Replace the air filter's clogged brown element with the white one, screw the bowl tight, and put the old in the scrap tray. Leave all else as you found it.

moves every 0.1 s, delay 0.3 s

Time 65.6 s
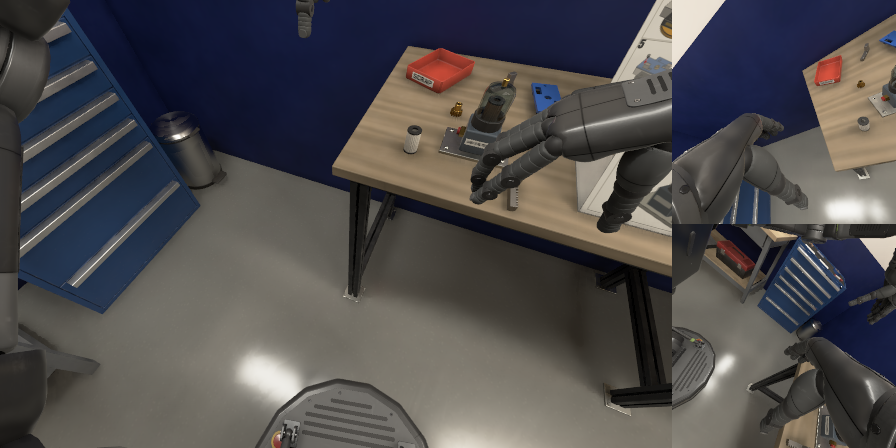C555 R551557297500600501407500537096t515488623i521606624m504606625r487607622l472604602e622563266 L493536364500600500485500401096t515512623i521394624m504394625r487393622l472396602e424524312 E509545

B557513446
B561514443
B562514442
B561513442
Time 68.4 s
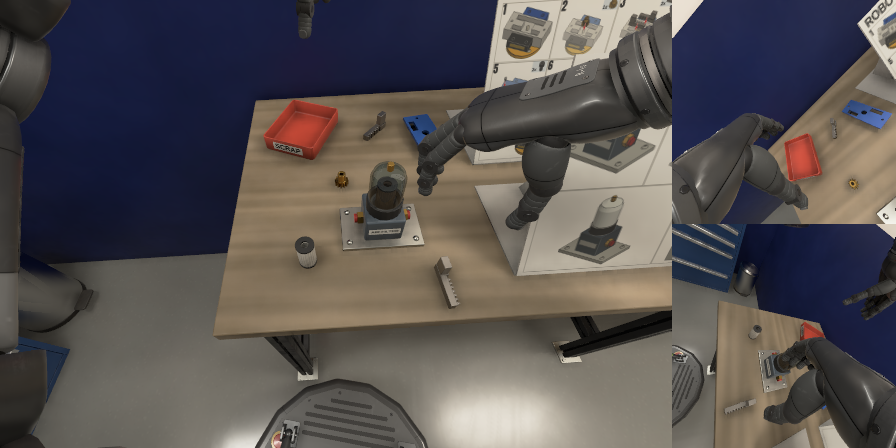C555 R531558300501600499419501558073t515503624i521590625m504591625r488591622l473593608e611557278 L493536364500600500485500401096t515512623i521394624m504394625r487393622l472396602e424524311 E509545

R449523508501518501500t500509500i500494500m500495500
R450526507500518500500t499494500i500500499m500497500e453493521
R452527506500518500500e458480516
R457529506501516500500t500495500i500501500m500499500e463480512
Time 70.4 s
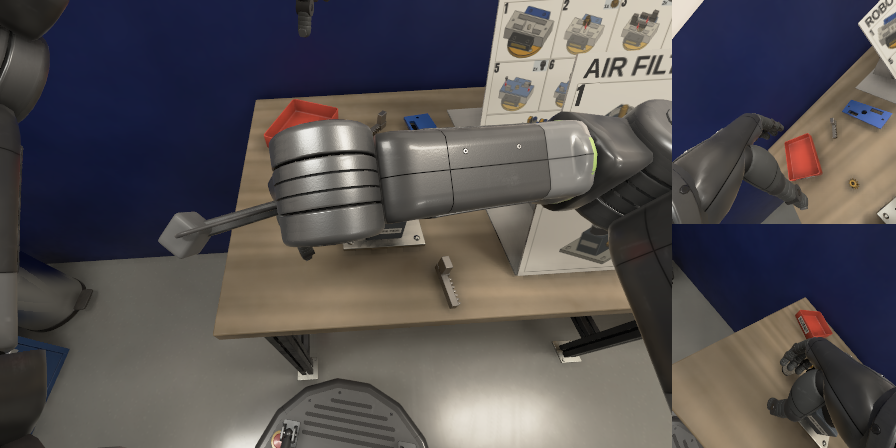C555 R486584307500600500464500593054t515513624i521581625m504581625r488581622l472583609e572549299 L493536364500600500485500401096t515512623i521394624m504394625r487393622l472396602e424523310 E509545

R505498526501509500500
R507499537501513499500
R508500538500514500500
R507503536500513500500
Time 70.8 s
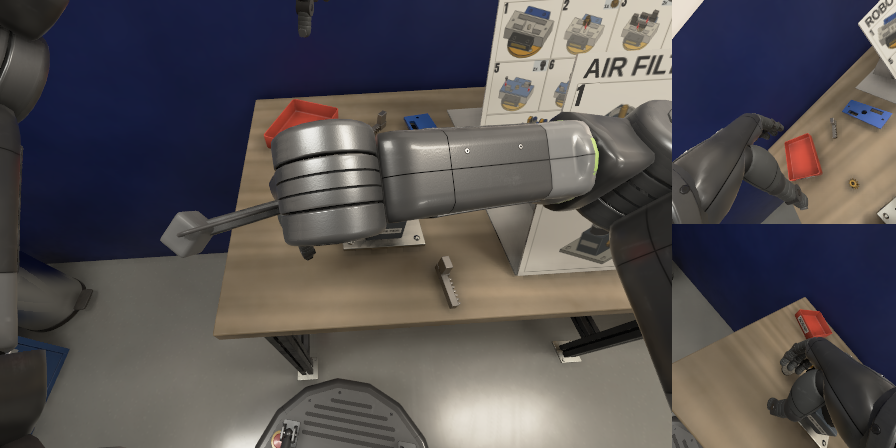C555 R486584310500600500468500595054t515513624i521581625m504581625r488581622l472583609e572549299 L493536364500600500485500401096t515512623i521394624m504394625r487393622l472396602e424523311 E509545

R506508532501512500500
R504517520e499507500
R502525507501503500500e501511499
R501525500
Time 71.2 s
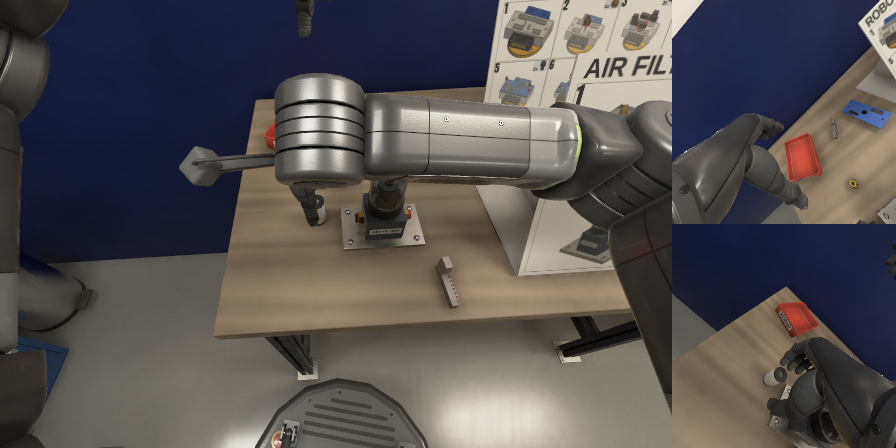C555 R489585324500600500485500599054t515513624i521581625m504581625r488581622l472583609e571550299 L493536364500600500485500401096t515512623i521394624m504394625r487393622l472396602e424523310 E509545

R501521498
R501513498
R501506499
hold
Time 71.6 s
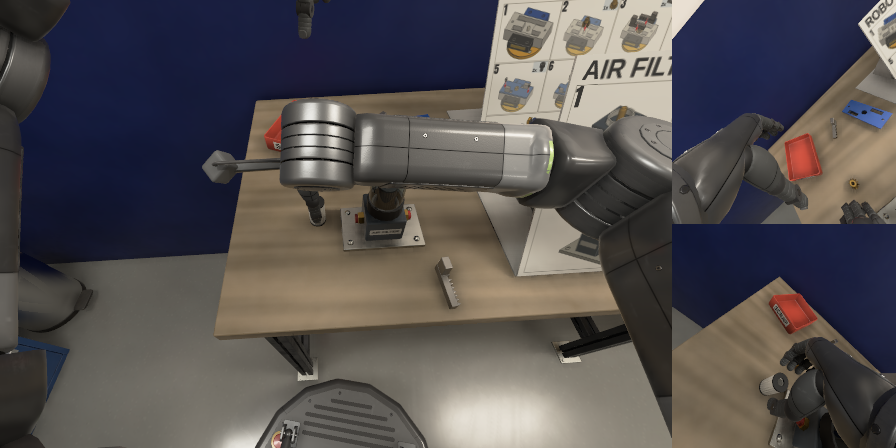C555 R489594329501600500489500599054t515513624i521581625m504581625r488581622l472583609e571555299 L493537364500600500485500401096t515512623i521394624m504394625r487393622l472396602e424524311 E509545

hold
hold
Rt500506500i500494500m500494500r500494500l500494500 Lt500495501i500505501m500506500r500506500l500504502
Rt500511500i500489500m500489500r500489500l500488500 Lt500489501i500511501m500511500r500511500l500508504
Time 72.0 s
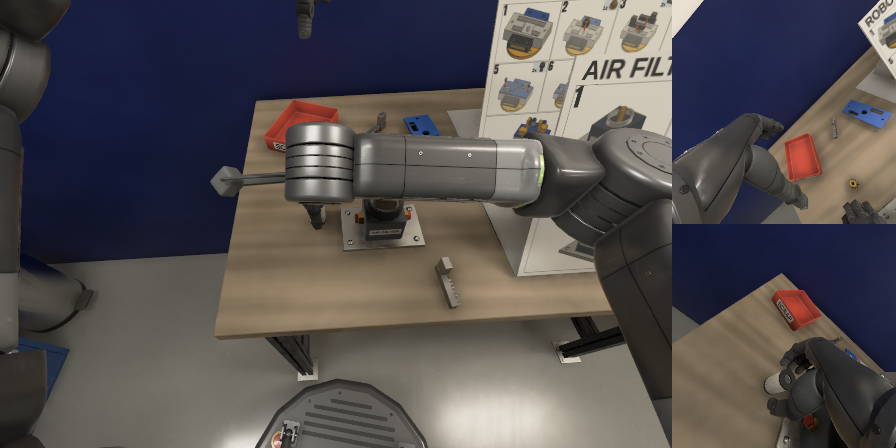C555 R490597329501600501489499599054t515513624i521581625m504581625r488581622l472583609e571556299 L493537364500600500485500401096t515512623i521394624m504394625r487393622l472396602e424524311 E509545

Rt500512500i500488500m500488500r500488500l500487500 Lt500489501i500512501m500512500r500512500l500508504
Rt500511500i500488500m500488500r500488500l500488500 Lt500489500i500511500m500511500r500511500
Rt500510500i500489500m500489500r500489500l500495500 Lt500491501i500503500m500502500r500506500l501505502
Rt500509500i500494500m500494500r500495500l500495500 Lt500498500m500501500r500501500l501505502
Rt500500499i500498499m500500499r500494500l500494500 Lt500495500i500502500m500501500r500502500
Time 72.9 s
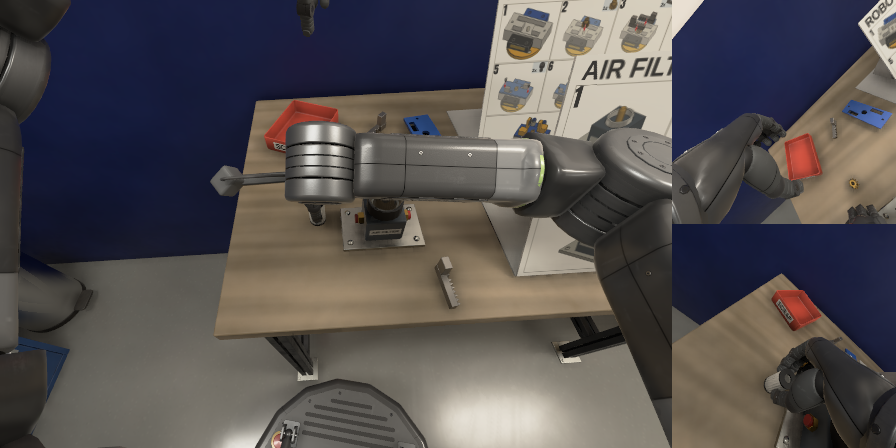C555 R490597329501600501489499599024t515526624i521566625m504565625r488561622l472562609e571556299 L493537364500600500485500401067t515492625i521411626m504409625r488410622l473409608e424524311 E509545

R500482499i499481494m501491497
R502467499t503527490
R505454498500499500500
R510445498500497500500e508470498
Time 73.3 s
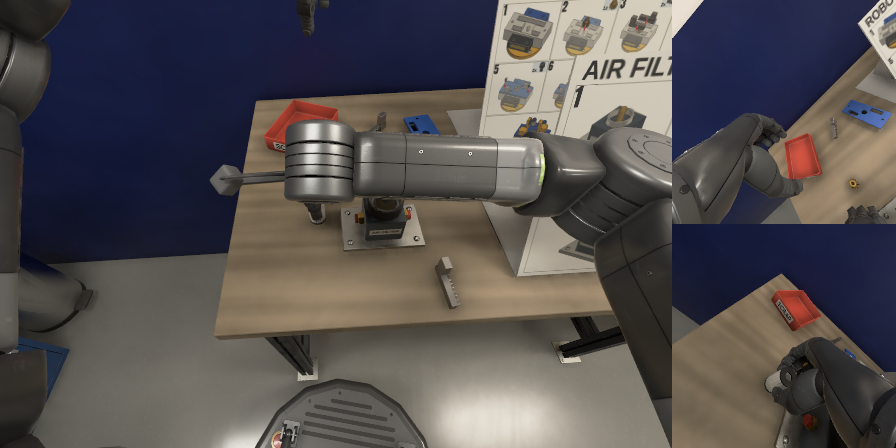C555 R489595328500600501489500599021t515529623i521566625m504564625r488559622l472561609e571555299 L493537364500600500485500401070t515495625i521411626m504410625r488410622l473409608e424524310 E509545

R515441498500495500500e514468496
R520440499500494500500e518467493
R523441498499493500500e524460488
R529445497499494500500e527463485
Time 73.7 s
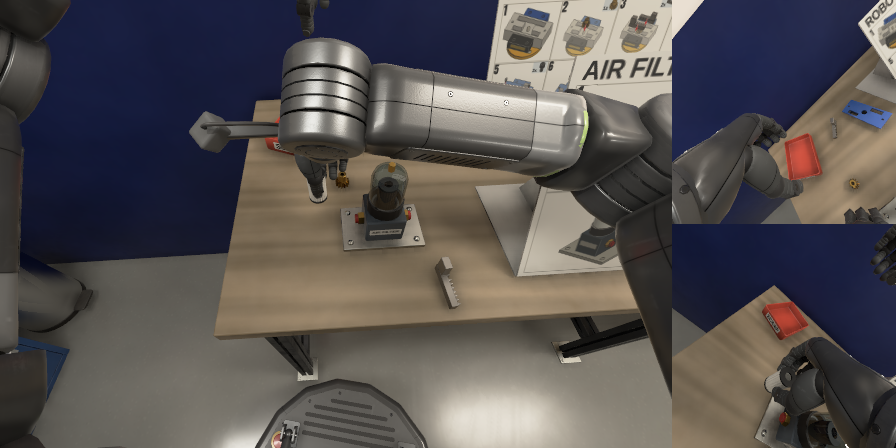C555 R492578328500600501487499599021t515529624i521566626m504564625r488559622l472561609e572548299 L493537364500600500485500401070t515496625i521411626m504410625r488410622l473409608e424524311 E509545

R537450495500494500500e533474483
R544458493500495500500
R551465492500496500500
R555471492500497500500
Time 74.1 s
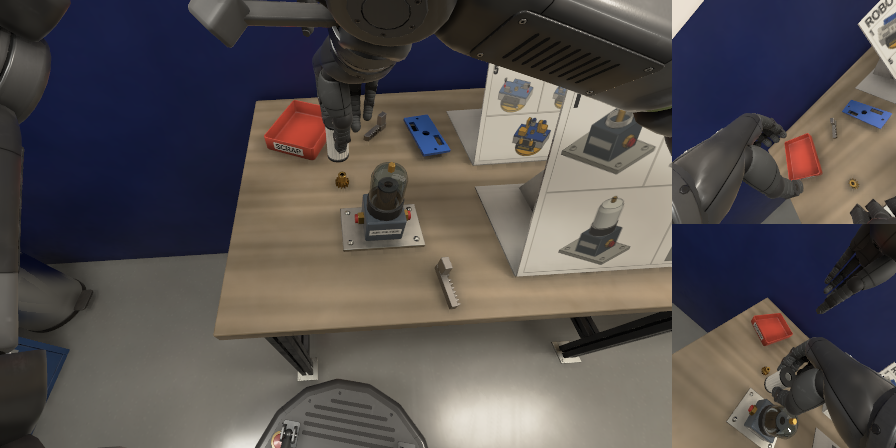C555 R501556328500600500478500598021t515529624i521566626m504564625r488559622l472561609e581533295 L493537364500600500485500401070t515496625i521410626m504410625r488410622l473409608e424524311 E509545

R557475491500497500500
R557476491499497500500 L504502492
R556476491499498500500 L511509481
R556476491500498500500e534502471 L519517468
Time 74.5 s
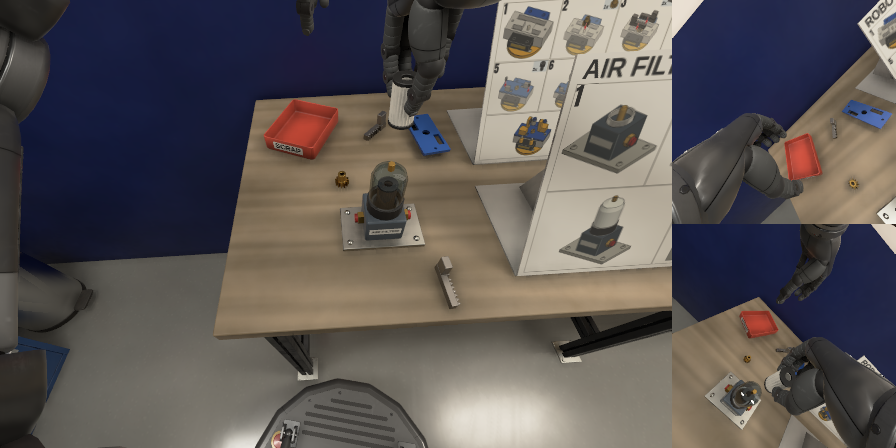C555 R521543325500600501473499596021t515529624i521566626m504564625r488559622l472561609e596529287 L493536364500600500485500401070t515496625i521410626m504410625r488410622l473409608e424524310 E509545

R556476491500497500500e531501470 L525523458
R557476491e527501471 L529525453
R556475491499497500500e524501472 L530526451
R555477491e519501475 L530528451e518502505
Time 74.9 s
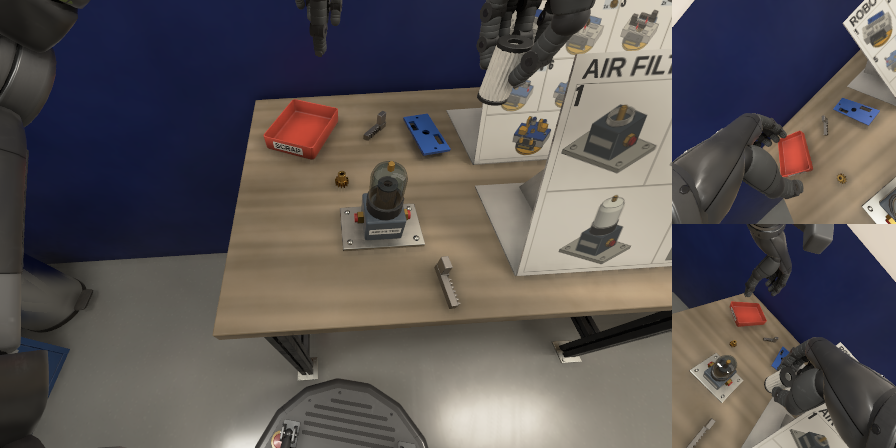C555 R544534322500600500470499595021t515529624i521566626m504564625r488559622l472561609e610530276 L498541356500600500485500401070t515496625i521410626m504410625r488410622l473409608e424525311 E509545

R553477492500497499500e517497474 L530528451e520493502
R547479492e514494475 L528529454500500500500e523494502
R537482493500498499500e510494480 L523532461e523503504
R523489495 L515536473e516512506
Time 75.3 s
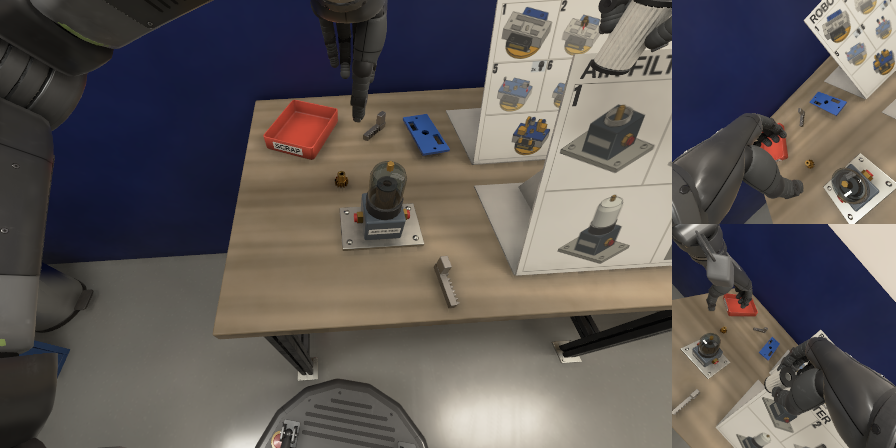C555 R568524318499600500466500594021t515529624i521566626m504564625r488559622l472561609e621530263 L511554335500600500485500401070t515496625i521410626m504410625r488410622l473409608e430526313 E509545

R510494499 L507536487
R502497500 L501534495
L499527498
L499518498
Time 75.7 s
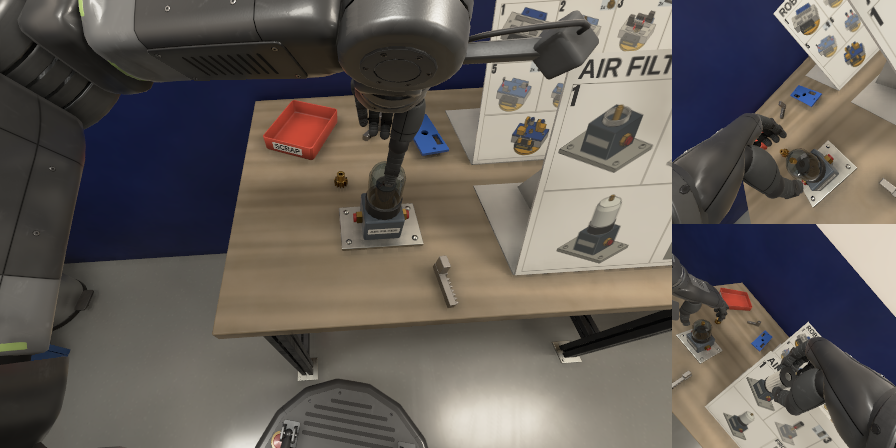C555 R579519317500600500464500593021t515529624i521566626m504564625r488559622l472561609e624529258 L518566324500600501485501401070t515496625i521410626m504410625r488410622l473409608e436527315 E509545

L499510499
hold
hold
hold
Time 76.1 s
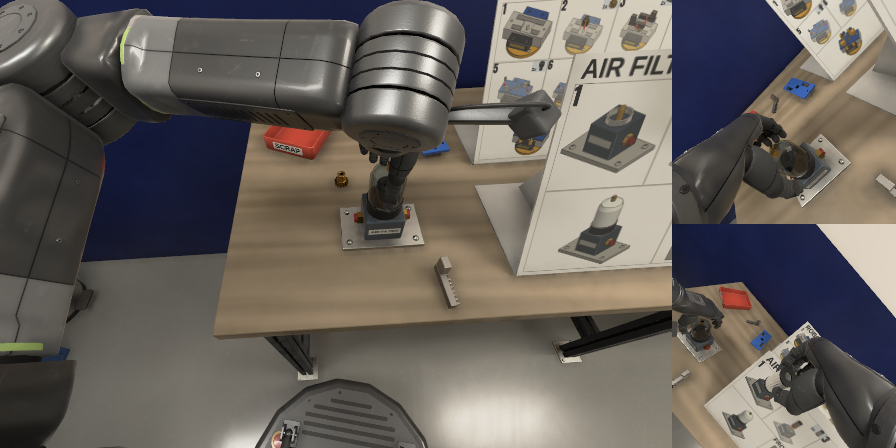C555 R580519317500600500464501593021t515529624i521566626m504564625r488559622l472561609e624528258 L518576323500600500485500401070t515496625i521410626m504410625r488410622l473409608e437533316 E509545

hold
R499499499 L499499499
R498499499 L498499499
R497499499 L498498498
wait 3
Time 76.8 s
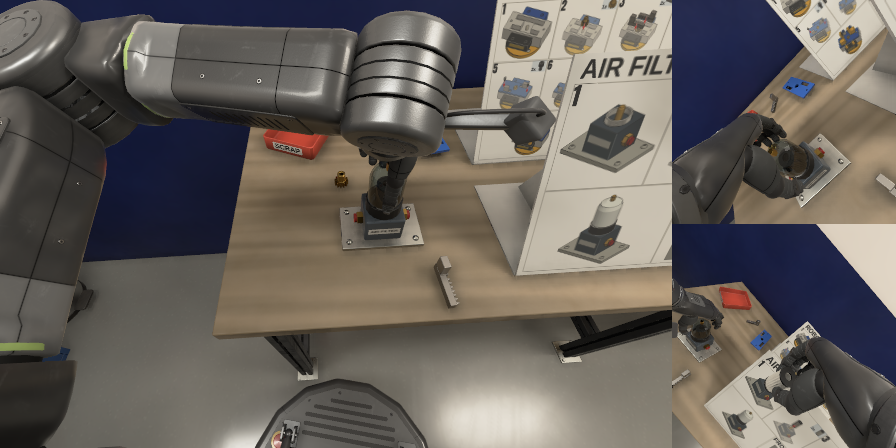C555 R580519317500600499464501593021t515529624i521566626m504564625r488559622l472561609e624528258 L518576323500600500485500401070t515496625i521410626m504410625r488410622l473409608e437534316 E509545

L499499500500499500500t500499500i500501500m500503500r500503500l500505501
L499499501500498500500t500493500i500507500m500508500r500508500l500510501
L499499500500497500500t500490500i500510500m500512500r500512500l500513500
Rt503526490i500480493 L499499500500495500500t500490500i500510500m500512500r500512500l500511500
L499499499501490500500t500491500i500511500m500512500r500512500l499511500e509488498
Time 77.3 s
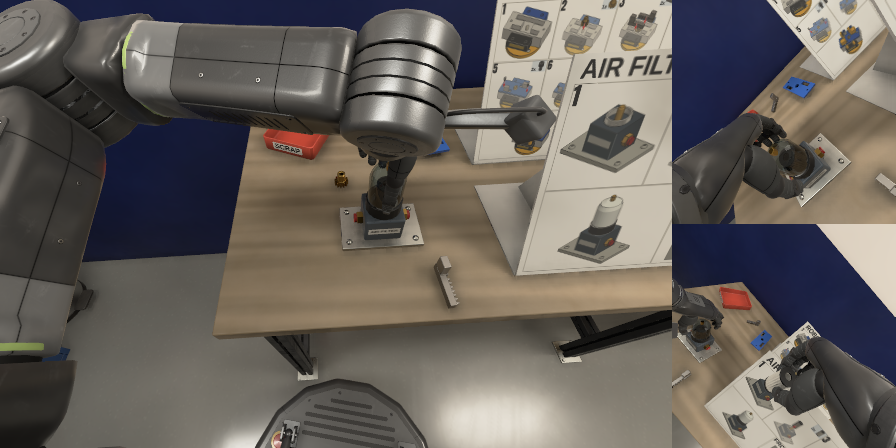C555 R579519317500600499464501593021t515529624i521566626m504564625r488559622l472561609e624528258 L518576323500600500487500401067t515494625i521412626m504413625r488413622l473414609e437533316 E509545

L499499499500484500500t500491500i500512500m500500499r500511500l500505500e514477495
L499499499500474500500t500495499i500503499m500502499r500503500l500501500e523469492
Re500501500 L499499499500464500500t503478496i499510498m500507498r500499500l500497500e532461487
L499499500500451501500t506463489i498518495m500513497e545450478
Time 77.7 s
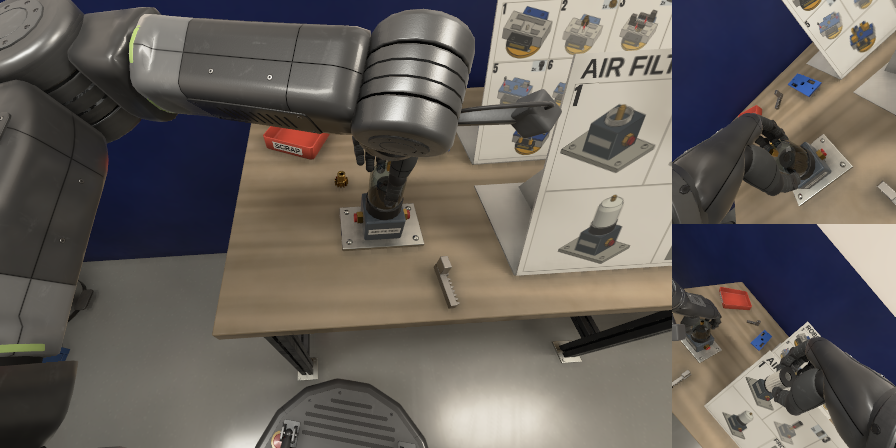C555 R579519317500600499464501593021t515529624i522566626m504564625r488559622l472561609e624528258 L518576323500600500496500400048t514486625i521422626m504423626r488427622l472427609e439532316 E509545

L498499501500443501500t507460486i498522494m500515496e550454474
L496498500500446500500t510458485i498525493m500519495r500502500l500501500
L496498500501457500500m500520495r500505500l500504500
L497498500500476500500t507460485i498526493r500504500
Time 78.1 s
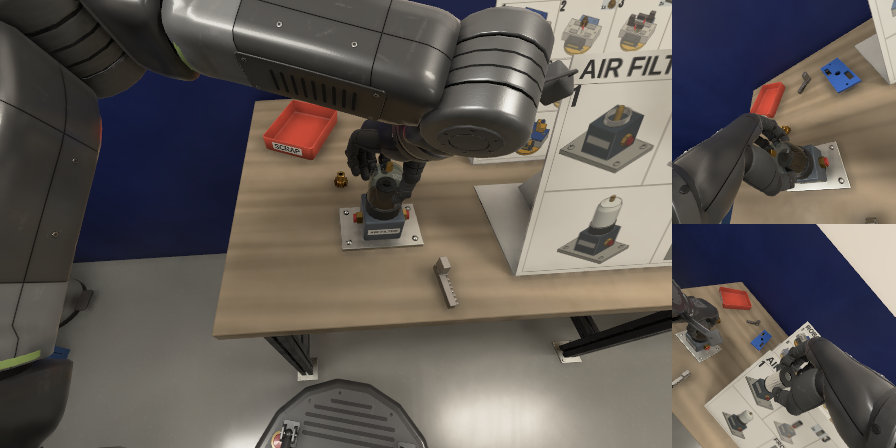C555 R579519317500600500464500593021t515529624i523566626m504564625r488559622l472561609e624529258 L518577324500600500546500411044t511482624i522424625m504421625r488427622l472425609e450517311 E509545

L498498500500490500500t504459485m501518496
Lt502462487i499524494m501516496
Lt502458484i499526493m501516495
hold
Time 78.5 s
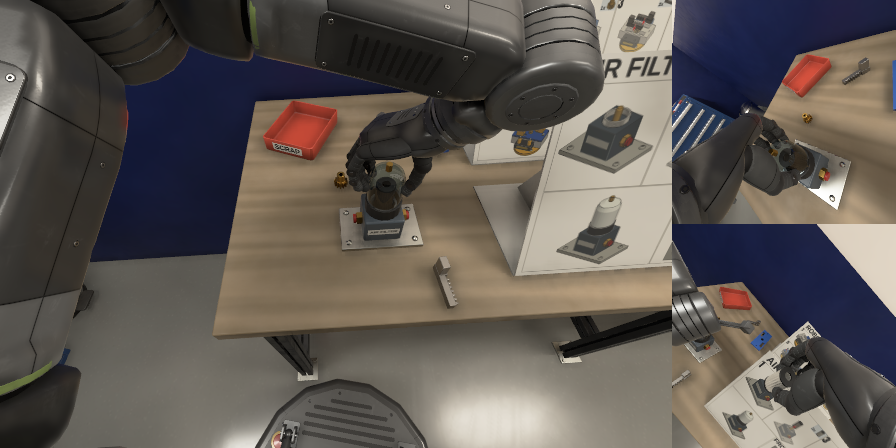C555 R579519317500600499464501593021t515529624i523566626m504564625r488559622l472561609e624529258 L518577324500600500583500445043t518482624i521423625m503423625r488431622l472429609e462512307 E509545

L499499502501505500500t500478495i499513498m501508498e501495497
L500500507501513500500t500501500i501500500m501500500e498490495
Rt504526491m500490496 L500502516500519500500i500499500m500499500r500499500l500499500e493492497
L500505527500522500500t502500500i500497500m500498500r500498500l500498500
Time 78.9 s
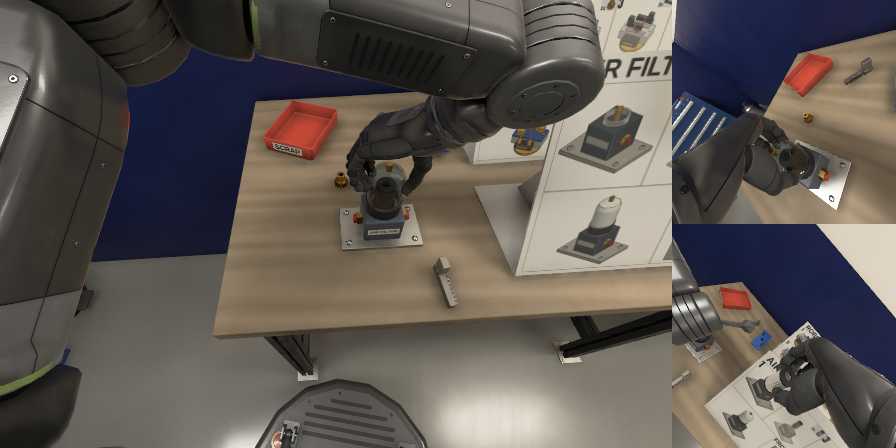C555 R579519317500600500464501593021t515529624i523566626m504564625r488559622l472561609e624529258 L518577324500600500583500443044t518482624i521423625m503423626r487431622l472429609e462512306 E509545

L495506532500523500500t502498500i500496500m500497500r500497500l500497500
L488504530501523500500t501497500i500496500m500496500r500496500l500496500
L483501523501523500500t498503499i500492500m500492500r500487500l500487500e467505507
L480500515501523500500t494508499i500487500m500488500r500486500l501485500e463505506
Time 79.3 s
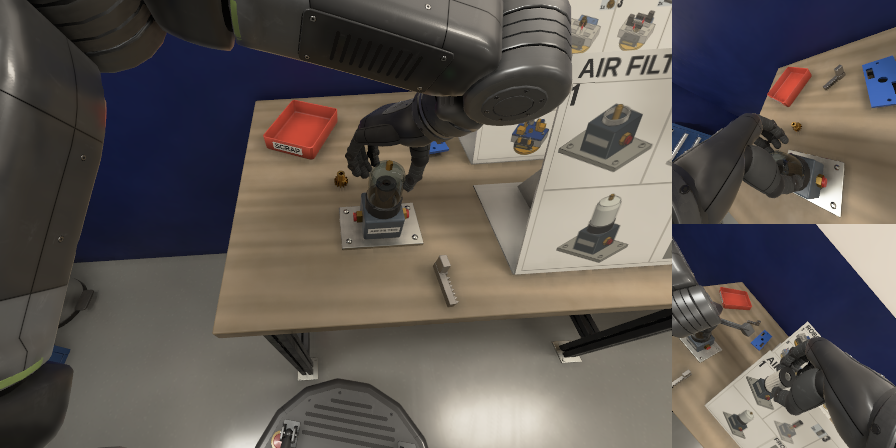C555 R579519317500600499464500593021t516529624i523566626m504564625r488559622l472561609e623529258 L518578333500600500564500423053t519490625i521422625m503421626r487429622l472427609e458510307 E509545

L480500504500523500500t489512499i500488500m501489500r500485500l501486499
L481500493500524500500t487513500i500494500m501494500r500489500
L487500481500525500500t485515499i500499500l500496499
L497500472501526500500t484518498i500501500
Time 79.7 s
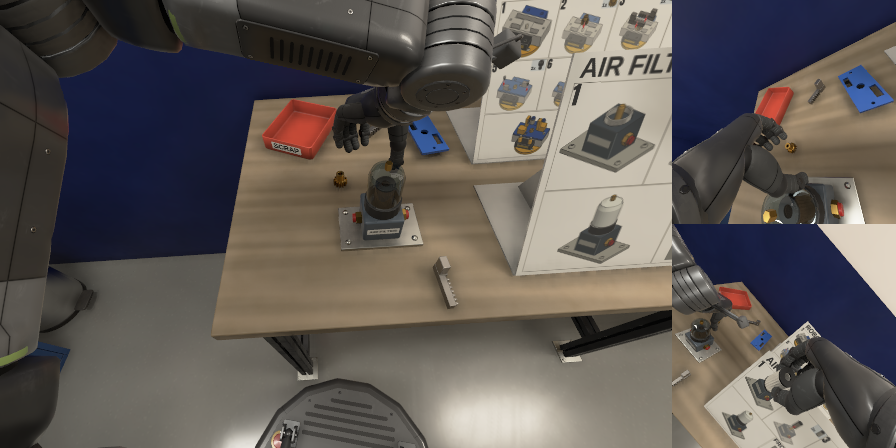C555 R579519317500600499464501593021t516529624i523566626m504564625r488559622l472561609e623528257 L512578340500600500541500409064t526489624i521409625m503410626r487415622l473411609e445512308 E509545

L510500470501526500500t491519496
L521499474501524500500t498515497i500501500m500501500
L527500482500523500500t503508498e507501501
L530500490500522500500t506499501e511502502
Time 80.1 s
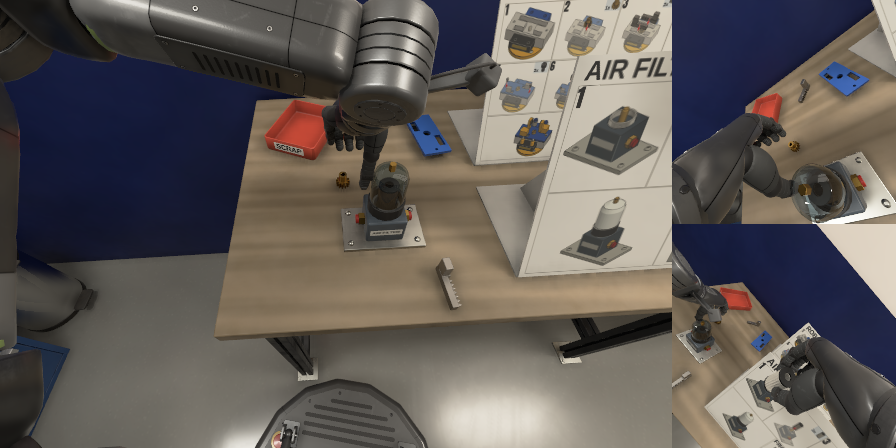C555 R579519316500600500464501593021t516529624i523566626m504564625r488559622l472561609e625529257 L510578334500600500514500401074t507498624i521408625m504408626r487408622l473409608e437512308 E509545

L529499500500522500500t507492502e510506504
L528498507500522500500t507490503e508508505
L522498516500522499500t506488502
L514499522500522499500t501488501
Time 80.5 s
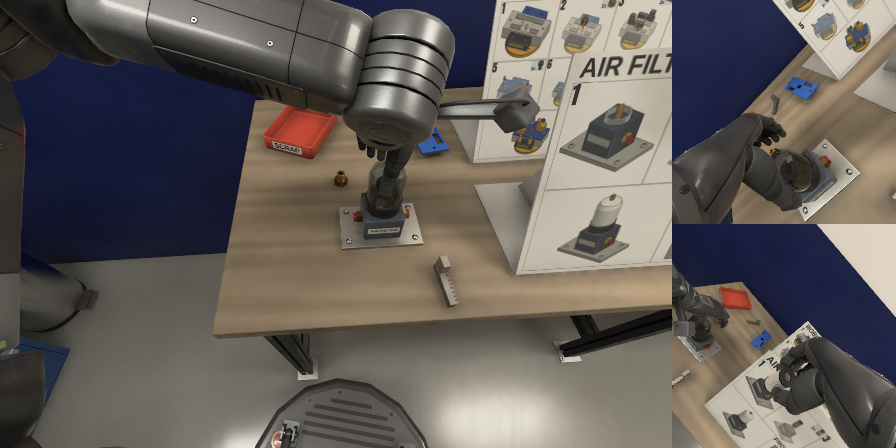C555 R579519317500600499464501593021t516529624i523566626m504564625r488559622l472561609e624529258 L521578328499600500479500402083t511507623i521409625m504409626r487408622l473409608e438513309 E509545

L502499523500522499500t497487501
Ri497480492 L491500520500522500500t492489501
L481500512500523500500
L476501501500524499500t487502500
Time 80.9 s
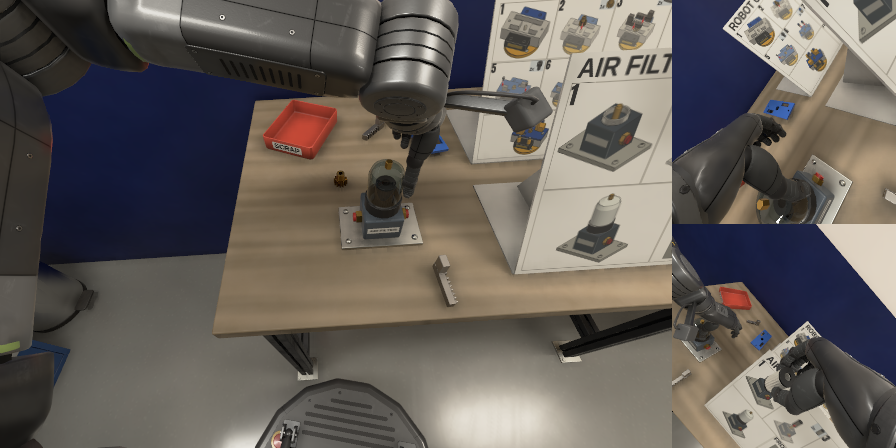C555 R579519317500600499464500593021t516529624i523566626m504564625r488559622l472561609e623529259 L529578335500600500451500413073t526497624i521409625m504409626r487408622l473409608e437518311 E509545

L476502488500524499500t485510499e466510496
L481502476500524499500t490518499
L490500467501523499500t497520499
L500499465500522499500t503516499
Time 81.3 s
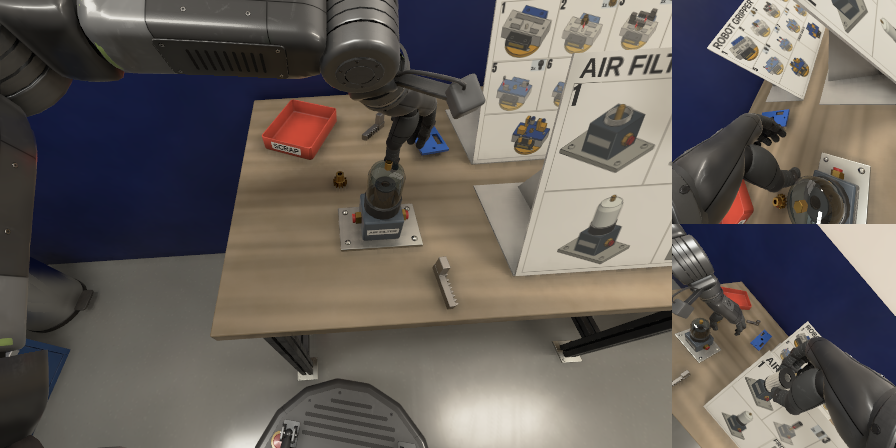C556 R579519317500600499464501593021t517528624i520565625m504563625r488559622l472561609e623528257 L523577337499600500428499431057t511481625i521409625m504409626r487408622l473409608e426522310 E509545

Rt501528490i501481494m501493497 L510499467500522500500t507510499
L518500472500523500500t509505500
L524500479500523500500t509501501
L527499488499522500500t507496501
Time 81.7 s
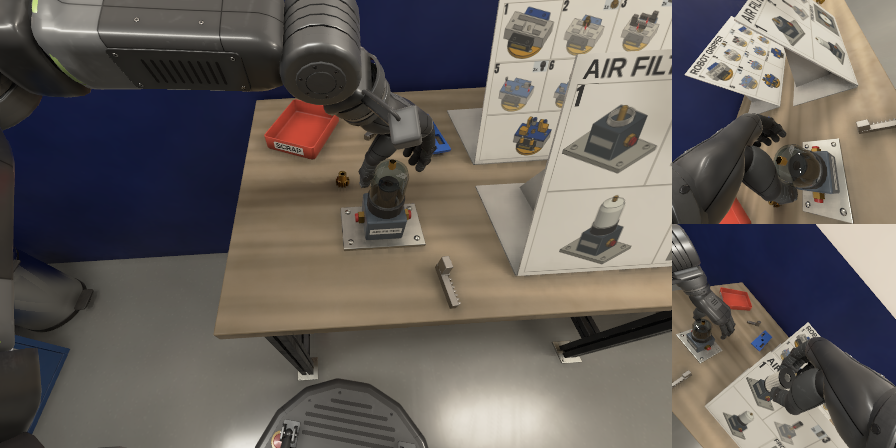C555 R580519317500600500464500593021t517528624i520565625m504563625r488559622l472561609e624529258 L522578326500600500410500456079t506503623i521409625m504409626r487408622l473409608e422525311 E509545

L526500498499522500500t503492501
L520500509500522500500t496490501
L510500516500523500500t492491501e515519507
Rt501527490i498480493 L498501520500523499500t487494501e510520506
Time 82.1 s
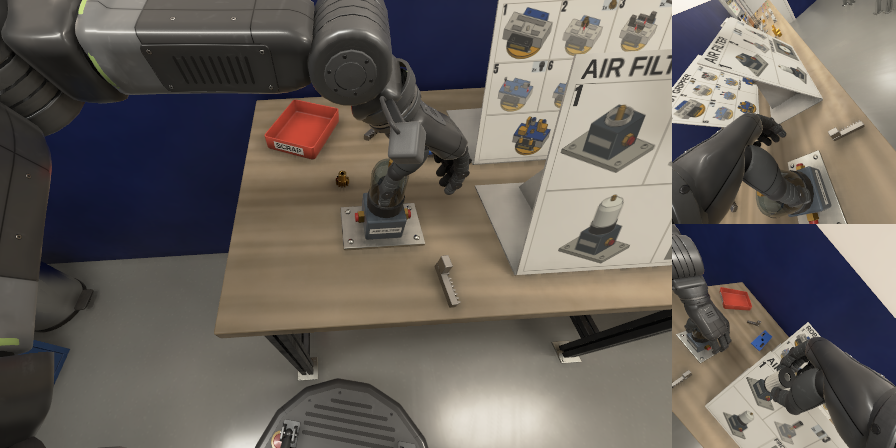C555 R580519317500600500464500593021t516529624i522566625m504563625r488559622l472561609e624529259 L532577320500600500401500484081t525505623i521409625m504409626r487408622l473409608e430529315 E509545

L485502519499524499500t484500500e500521504
R496498501500500500500 L474503514499524500500t482509499
L466502503499524500500t487518498
L465500489499523499500t497521498
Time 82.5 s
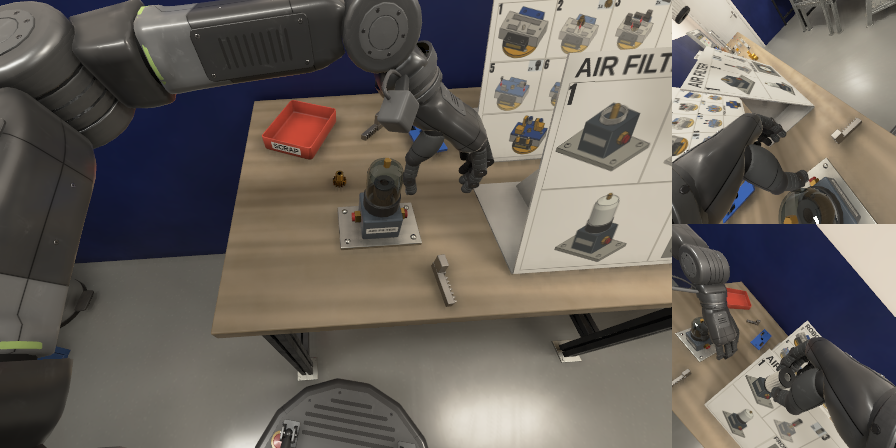C555 R579519317500600500464500593021t516529624i521566625m504564625r488559622l472561609e623528259 L534577325499600501401499514057t521481625i521409625m504409626r487408622l473409608e433535317 E509545

L471499478499523499500t503515499
L480498471500522499500t506509500
R502500498 L490499469500522500500t506504500
L498499469500522500500t507500501e509502502
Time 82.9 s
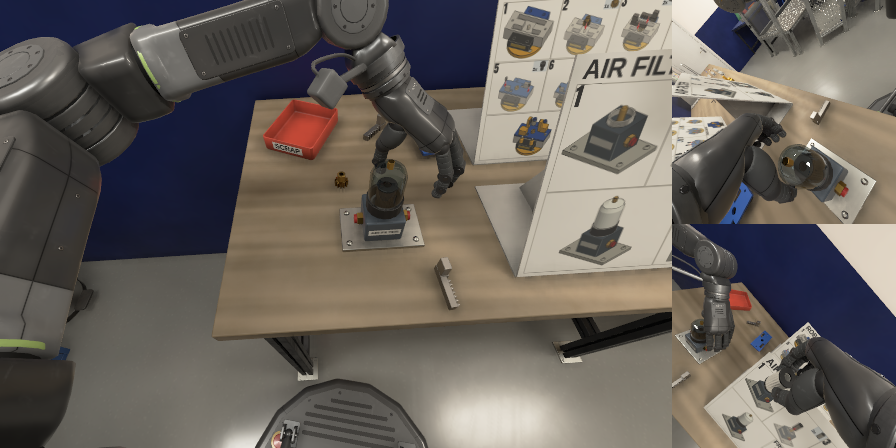C555 R579519317500600500464500593021t515529624i521566625m504564625r488559622l472561609e624528257 L523577323500600500410500544077t507501623i521409625m504409626r487408622l473409608e430541316 E509545

L506499472499523501500t506496501e519500503
R499499499 L514499477500522501500t502492501
L519500487500522500500t497491501
L520500499499523500500t492491501
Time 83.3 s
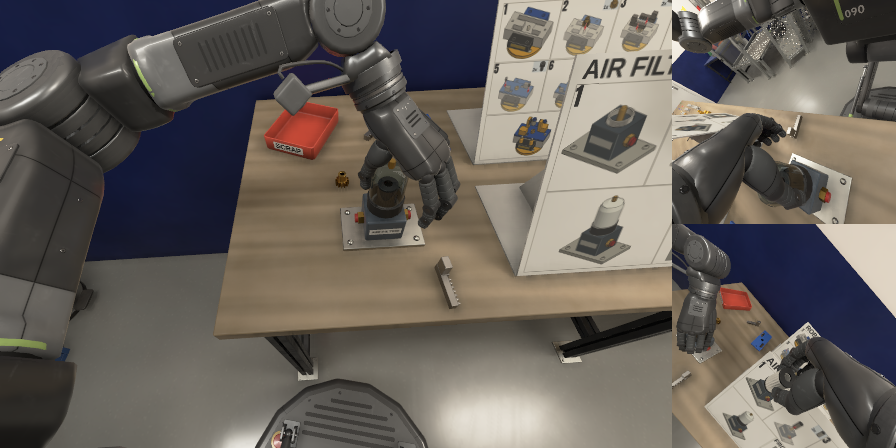C555 R580519317500600500464500593021t515529624i521566625m504564625r488559622l472561609e625529257 L521577313500600501425500566084t517508623i521409625m504409626r487408622l473409608e430543316 E509545

L519499508499524500500t485494500e541497501
L518499513499524501500t482501499e542493499
L509498521500524501500t481509499e536494497
L495496531499523500500t489511499e530498497
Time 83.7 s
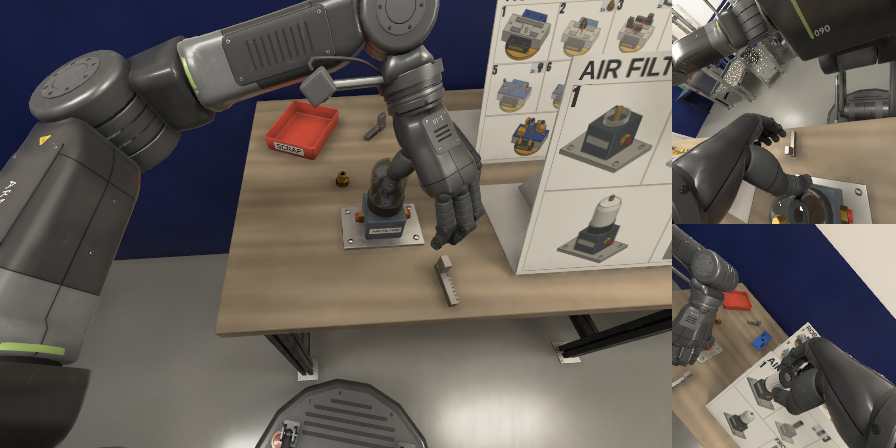C555 R580519317500600500464500593021t515529624i521566625m504564625r488559622l472561609e624529259 L528577309500600501450500587064t528488625i521409625m504409626r487408622l473409608e445543319 E509545

L477493533500522500500t499505500e515497498
L461494526500521500500t504502501e497496500
L460496517500517500500t506500501e487493501
L474498509500510500500e490491500
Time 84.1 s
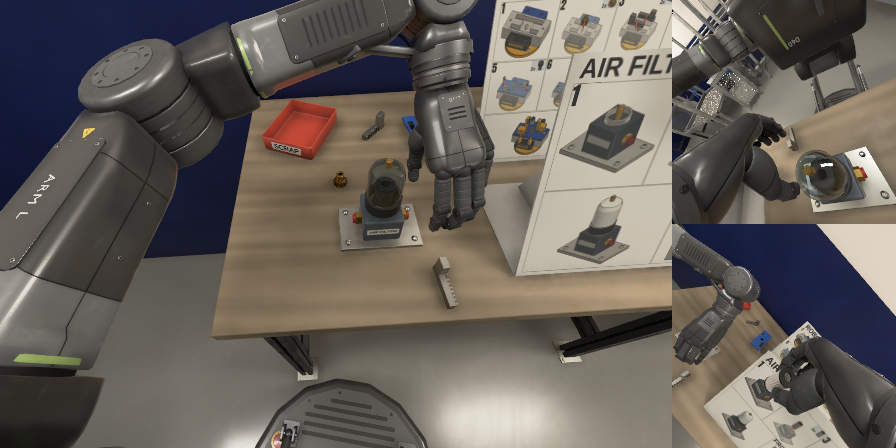C555 R579519317500600499464500593021t515529624i521566625m504564625r488559622l472561609e623529258 L528576317500600500475500597073t509497624i521409625m504409626r487408622l473409608e454541317 E509545

Le498494500
L498499500501501501500
hold
hold
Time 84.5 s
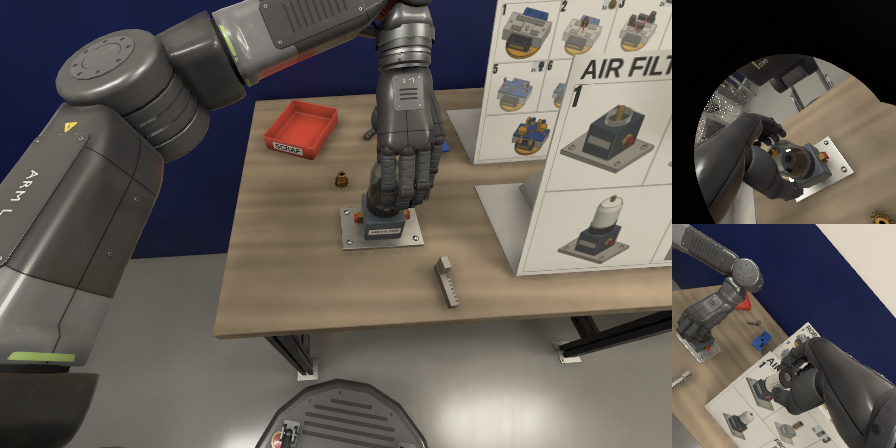C555 R579519317500600500464500593021t515529624i521566625m504564625r488559622l472561609e624529258 L516575324501600500495500600074t515498624i521409625m504409626r487408622l473409608e451539317 E509545

hold
L496500497
L494501493
L489503486
